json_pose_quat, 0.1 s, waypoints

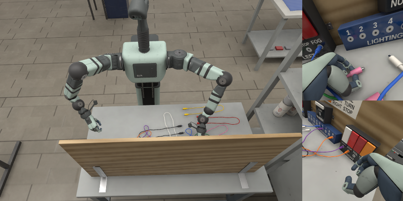R 403 -289 154, -11 41 -91, 97 26 0, 10, tips 14 24 91, 15 55 92, 5 37 63, -9 34 56. L 487 307 -1, 21 -48 -85, -92 -39 -1, 3, tips 14 -28 90, 15 -48 92, 5 -38 52, -8 -36 47. Base. Camera 1000 50 1247, -59 -1 -81, 2 100 -3
{"right": {"position": [0.403, -0.289, 0.154], "rotation": [0.172, -0.594, -0.775, -0.132], "gripper": 0.010, "thumb": [0.014, 0.024, 0.091], "index": [0.015, 0.055, 0.092], "middle": [0.005, 0.037, 0.063], "ring": [-0.009, 0.034, 0.056]}, "left": {"position": [0.487, 0.307, -0.001], "rotation": [0.147, 0.802, -0.533, 0.228], "gripper": 0.003, "thumb": [0.014, -0.028, 0.090], "index": [0.015, -0.048, 0.092], "middle": [0.005, -0.038, 0.052], "ring": [-0.008, -0.036, 0.047]}, "base": [0.000, 0.000, 0.000]}

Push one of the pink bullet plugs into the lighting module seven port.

{"right": {"rotation": [0.173, -0.594, -0.775, -0.132], "thumb": [0.014, 0.023, 0.090], "middle": [0.005, 0.036, 0.063]}, "left": {"position": [0.488, 0.308, 0.000], "rotation": [0.151, 0.803, -0.529, 0.228], "gripper": 0.000, "thumb": [0.016, -0.038, 0.086], "index": [0.017, -0.039, 0.087]}}
